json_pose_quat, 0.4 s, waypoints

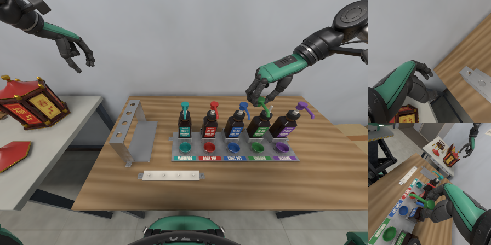R 444 -244 278, 1 1 -100, 0 100 1, 15, tips 15 33 123, 24 62 125, 6 63 125, -10 43 56, -22 42 51. L 585 366 333, 0 -1 -100, -98 21 0, 39, tips 15 -20 125, 24 -74 125, 6 -74 125, -10 -40 66, -21 -39 60. Base. Head 0 41. Camera 127 0 521, 68 0 -73, 0 -100 0
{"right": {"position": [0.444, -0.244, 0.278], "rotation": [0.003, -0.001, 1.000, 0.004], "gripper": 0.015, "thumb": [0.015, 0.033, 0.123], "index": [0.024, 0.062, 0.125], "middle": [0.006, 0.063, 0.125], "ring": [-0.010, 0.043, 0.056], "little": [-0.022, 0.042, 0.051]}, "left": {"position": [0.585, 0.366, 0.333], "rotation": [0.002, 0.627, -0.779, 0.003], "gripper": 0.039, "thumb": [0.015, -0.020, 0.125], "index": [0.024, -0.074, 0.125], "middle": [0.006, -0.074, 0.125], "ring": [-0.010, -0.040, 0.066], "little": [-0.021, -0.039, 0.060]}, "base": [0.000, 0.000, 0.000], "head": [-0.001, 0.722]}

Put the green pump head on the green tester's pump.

{"right": {"position": [0.489, -0.329, 0.263], "rotation": [0.003, -0.001, 1.000, 0.000], "gripper": 0.000, "thumb": [0.017, 0.054, 0.116], "index": [0.022, 0.052, 0.122], "middle": [0.005, 0.051, 0.120], "ring": [-0.010, 0.042, 0.056], "little": [-0.021, 0.042, 0.051]}, "left": {"position": [0.584, 0.366, 0.332], "thumb": [0.015, -0.020, 0.124], "index": [0.024, -0.075, 0.125], "middle": [0.007, -0.074, 0.125]}}
